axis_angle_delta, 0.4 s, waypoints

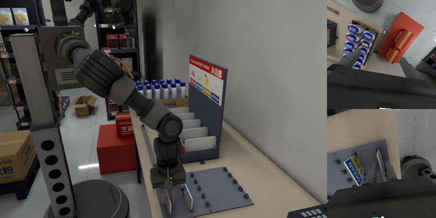R 274 -699 40, 0 0 -100, -98 21 0, 24. L 494 343 449, 0 0 -100, 0 100 0, 110. Base. Camera 25 -1207 607, 39 84 -38, 90 -43 -1

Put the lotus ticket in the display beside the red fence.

right position: 0.0 0.0 0.0; gripper: 0.3
left position: 0.0 0.0 0.0
base: 0.0 0.0 0.0
